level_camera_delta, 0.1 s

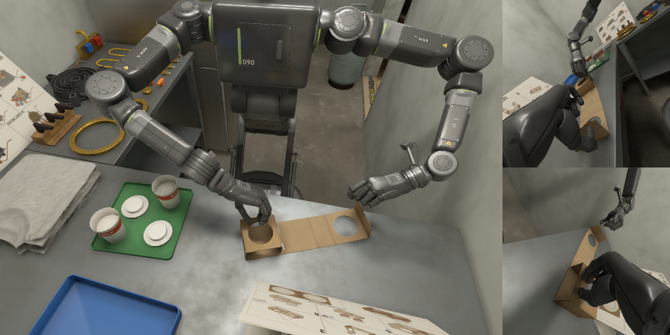R 4 692 404, 14 93 -33, 98 -8 17, 16, tips 15 31 124, 21 62 126, 4 62 125, -13 63 122, -28 65 109. L 306 687 454, -42 91 -8, 89 42 15, 30, tips 16 -16 107, 16 -78 108, 6 -44 75, -10 -40 66, -21 -39 59. Base. Camera 763, 0 76 65, 100 0 0

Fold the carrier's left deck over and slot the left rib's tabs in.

R501506502501500500499t504500500m500500500r500500500l500500500 L500500500500500500506t502506508i500493510m499499512r500502507l501501502
